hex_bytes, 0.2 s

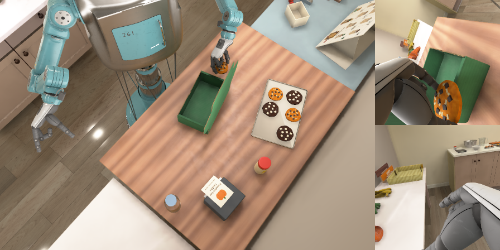R -474 995 330, 32 67 -67, -90 0 -44, 72, tips 15 -12 123, 15 105 124, 6 44 75. L 129 1233 766, 22 92 -33, 68 10 72, 44, tips 14 -6 124, 16 -84 125, 6 -45 63. Base. Camera 2250, -2 93 36, 100 2 0

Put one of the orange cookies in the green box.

80080080080080080040C80080080080080080080080080080E5BE85A7C07ED754B42800800800800800800800800800800800800
